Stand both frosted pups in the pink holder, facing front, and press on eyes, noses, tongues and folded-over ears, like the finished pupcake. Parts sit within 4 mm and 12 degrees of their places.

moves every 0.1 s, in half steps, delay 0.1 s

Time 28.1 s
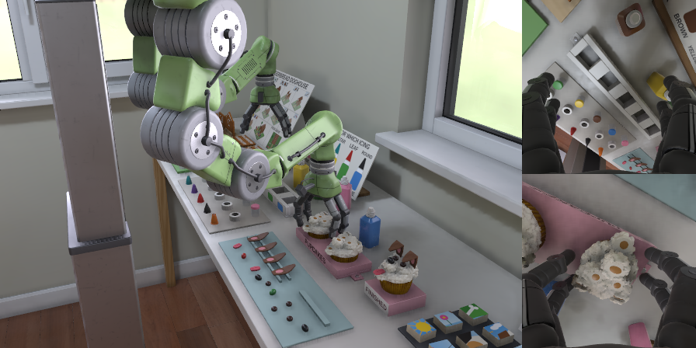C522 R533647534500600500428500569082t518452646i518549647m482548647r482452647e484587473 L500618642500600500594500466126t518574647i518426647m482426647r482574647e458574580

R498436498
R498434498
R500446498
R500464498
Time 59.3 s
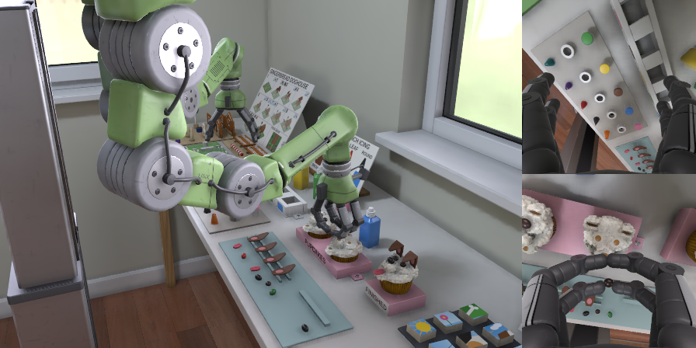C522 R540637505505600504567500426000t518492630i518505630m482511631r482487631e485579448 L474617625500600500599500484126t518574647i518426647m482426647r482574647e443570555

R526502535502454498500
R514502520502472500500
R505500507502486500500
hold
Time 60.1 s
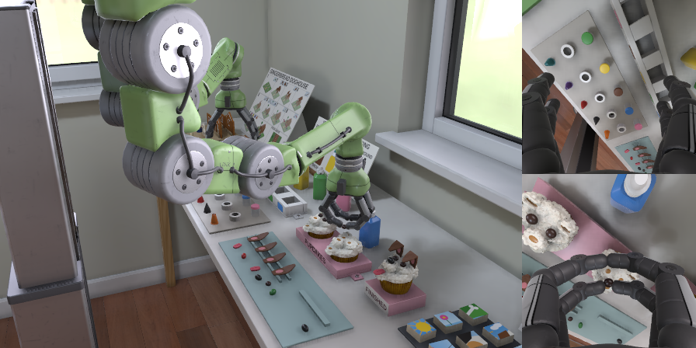C522 R545637513503600506587500450000t518492630i518505630m482511631r482487631e490577453 L474617625500600500599500484126t518574647i518426647m482426647r482574647e443570555

hold
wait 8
R498504498
R498512498
R498522498
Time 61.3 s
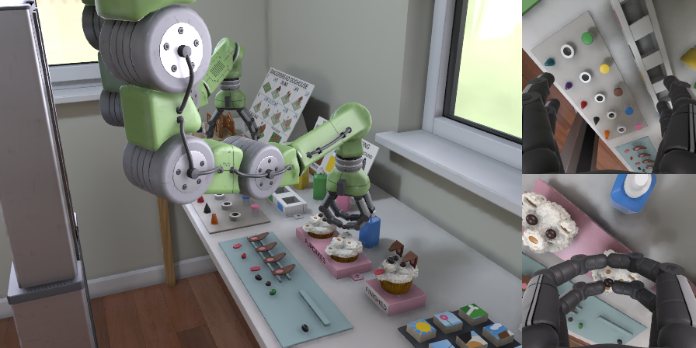C522 R545638513503600506587500450000t518492630i518505630m482511631r482487631e490578453 L474617625500600500599500484126t518574647i518426647m482426647r482574647e443570555

R498526498
R498522498
R498516498502500498500t500501499r500503498
Rt500498500i500501500m500499499r500502499
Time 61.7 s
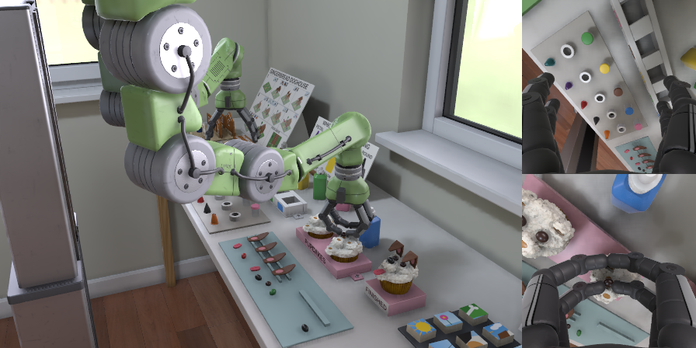C522 R545643513503600506587500450000t518492630i518505630m482511631r482487631e490579453 L474617625500600500599500484126t518574647i518426647m482426647r482574647e443570555

Rt500494500i500507500m500502500r500499500
R499502496t500492500i500511500m500505500r500497500
Rm500505500
Ri500505501m500505501r500496501
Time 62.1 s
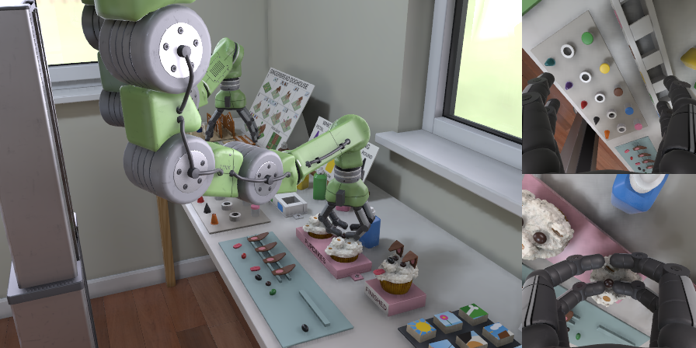C522 R545644513504600507587500450012t518486630i518513630m482513630r482486630e489580453 L474617625500600500599500484126t518574647i518426647m482426647r482574647e443570555

hold
Rm500501500r500497501
R498498498r500497501
R498492498
R500486498500500500500t500503501i500497500m500497500r500502501
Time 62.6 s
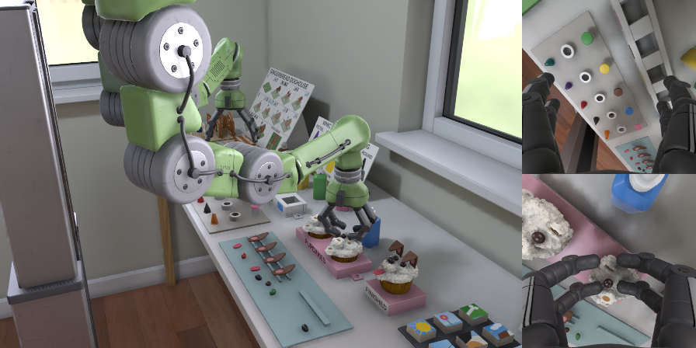C522 R545644513504600507587500450017t518484630i518516631m482516631r482483631e489579452 L474617625500600500599500484126t518574647i518426647m482426647r482574647e443570555

R500488498496500501500t500505500i500495500m500495500r500505500
R500492500494500503500i500495500m500495500r500505500
R500494502493500505500t500504500i500495500m500495500r500506500
R500494500491500505500i500495500m500495500r500505500
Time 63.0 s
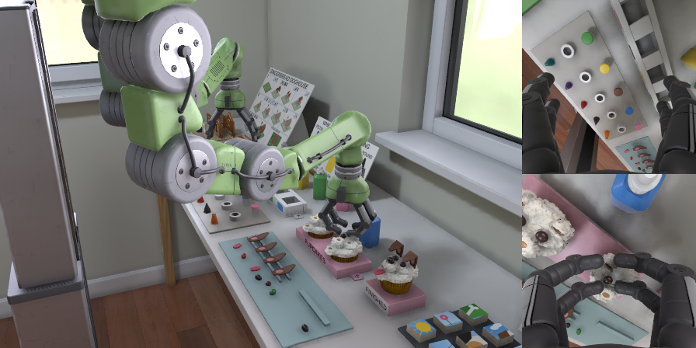C522 R545642513502600504587500451007t518488630i518511631m482512631r482487631e491577455 L474617625500600500599500484126t518574647i518426647m482426647r482574647e443570555

R500500498t500503500i500495500m500495500r500505500
R500506498t500504500i500495500m500495500r500506500
R498508498t500504500m500496500r500505500
R498508498t500504500
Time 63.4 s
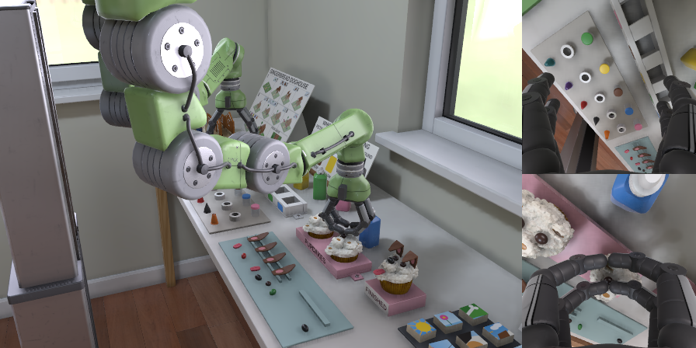C522 R546642513501600500587500451000t518492631i518506631m482507631r482493631e492576456 L474617625500600500599500484126t518574647i518426647m482426647r482574647e443570555

Rt501501498i500496497m500496498r500504498
Rt501502498i500494497m500495498r500505498
Rt500502498
hold
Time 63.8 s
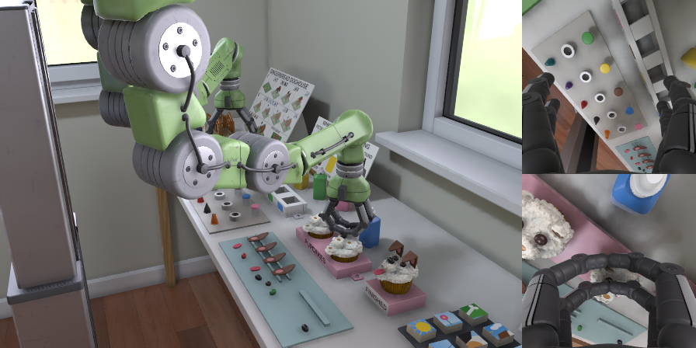C522 R546643513501600500587500451000t519493631i518505631m482506630r482494630e493576457 L474617625500600500599500484126t518574647i518426647m482426647r482574647e443570555

R499504496
R497496496
R495488495
R483482490504498499500t500502499i500496498m500496498r500504498
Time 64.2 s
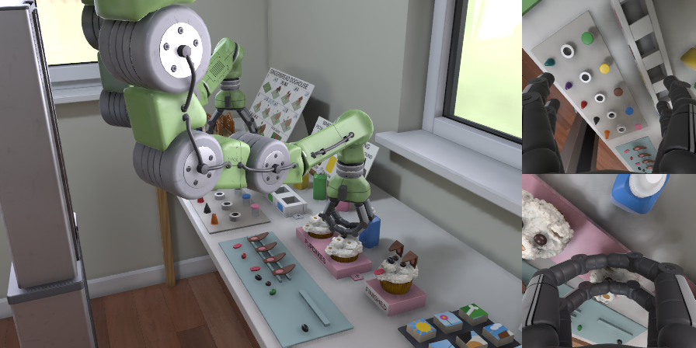C522 R546642513500600500587500451000t518493631i518505631m482506631r482494631e492576456 L474617625500600500599500484126t518574647i518426647m482426647r482574647e443570555

R468480480506496497500t500501499i500497498r500503498
R446488467511494493500t500498499i500501498m500500498r500500498
R428496459515492492500t500494499i500508499m500507499r500493499
R413500451517490492500t500491500i500512500m500511500r500490500
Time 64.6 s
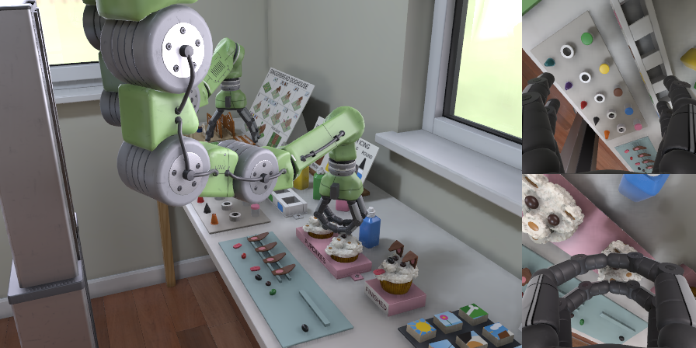C522 R537640509504600507589499454000t518491630i518506630m482507630r482493630e480581444 L474617625500600500599500484126t518574647i518426647m482426647r482574647e443570555

R407500450519490492500r500491501
R408502448519490492500
R408504448519490492500
R411514451519490492500
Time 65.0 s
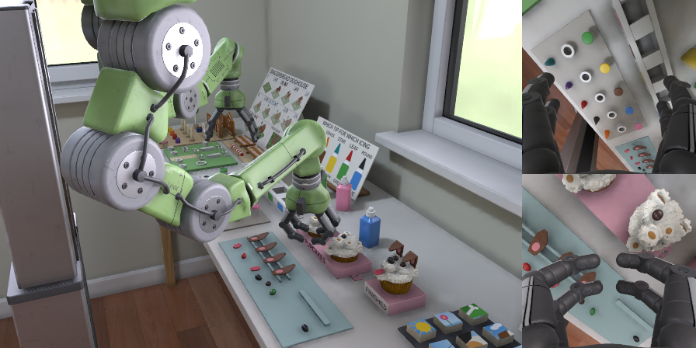C522 R518639498510597521592499460018t518483630i518517631m482517631r482484631e461586423 L474617625500600500599500484126t518574647i518426647m482426647r482574647e443570555

R417528456517490494500t500501500
R434540464515494496500
R455544472510496497500i500499500
R476538485
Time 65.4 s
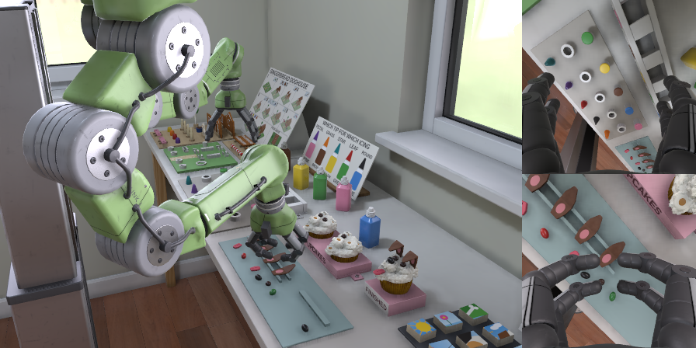C522 R502646490513594533594499465018t518484630i518517631m482517631r482483631e449587406 L474617625500600500599500484126t518574647i518426647m482426647r482574647e444570556

R491528495502498500500
R496514498
R498504498
hold
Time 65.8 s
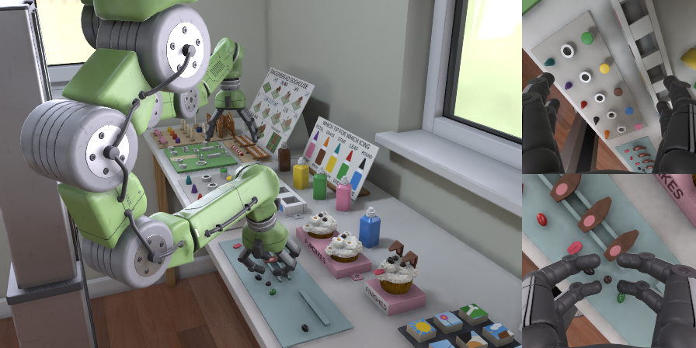C522 R500651489513593534594499467017t518484630i518516631m482517631r482483631e448587405 L474617625500600500599500484126t518574647i518426647m482426647r482574647e444570555

hold
R500498496500510500500
R500498496498522502500
R501500494498540502500
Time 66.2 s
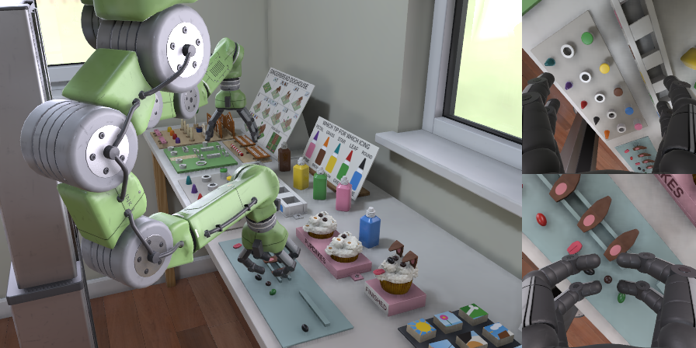C522 R501651489514593533592500462017t518484630i518516631m482517631r482483631e449588405 L474617625500600500599500484126t518574647i518426647m482426647r482574647e444570555

R501500492496556503500
R503498490493572505500
R505498491493584507500
R505498491495588507500
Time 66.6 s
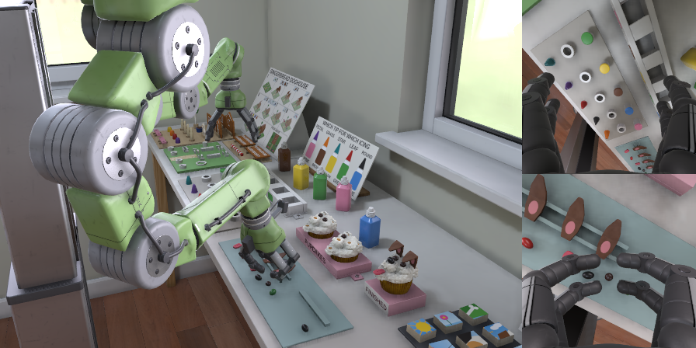C522 R502651487523595521566500425017t518484630i518516631m482517631r482483631e453589406 L474617625500600500599500484126t518574647i518426647m482426647r482574647e444570555

R503500488497586508500
R503500490499578508500
R503502490499566508500
R503502492499548506500
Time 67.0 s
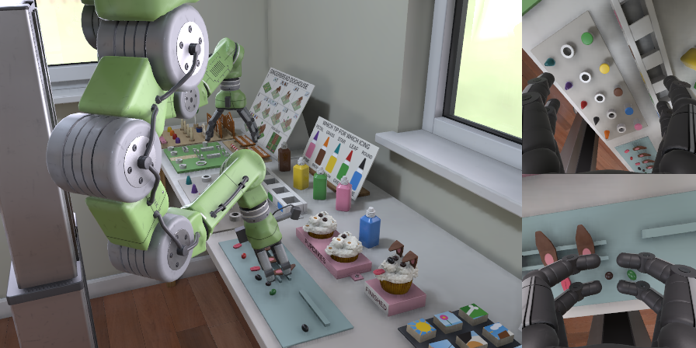C522 R503651485525597504511501401017t518484630i518516631m482517631r482483631e457590413 L474617625500600500599500484126t518574647i518426647m482426647r482574647e444570555

R503502494500530502500
hold
R498500498500504500500
hold
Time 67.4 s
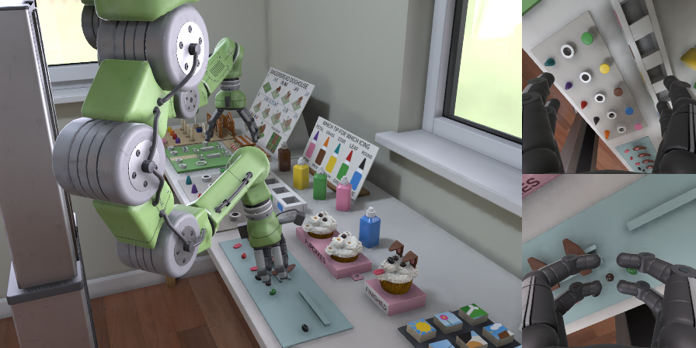C522 R503651484523597499492501400017t518484630i518516631m482517631r482483631e457591415 L474617625500600500599500484126t518574647i518426647m482426647r482574647e443570555

hold
R498506498500498502500
R498512498
R498520498
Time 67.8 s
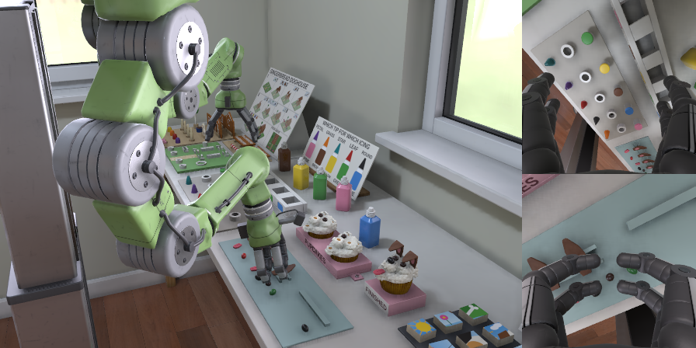C522 R503652484522597499492500400017t518484630i518516631m482517631r482483631e457591415 L474617625500600500599500484126t518574647i518426647m482426647r482574647e443570555

R498526498
R500524498
R500518498t500502500i500497500m500497500r500503500
R499510496t500505500i500495500m500495500r500506500
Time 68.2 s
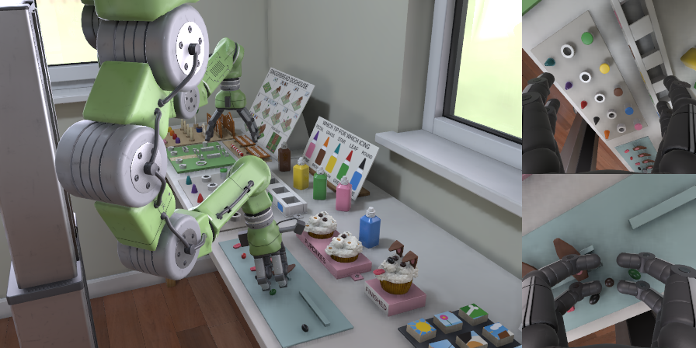C522 R503657485522597499492500400016t518484630i518516631m482517631r482483631e457592415 L474617625500600500599500484126t518574647i518426647m482426647r482574647e443570555

R499504496i500495500m500495500
Rt500504500i500495500m500495500r500505500
R498502498t500503500i500495500m500500501r500501500
Rt500503500i500495500m500501500r500499500
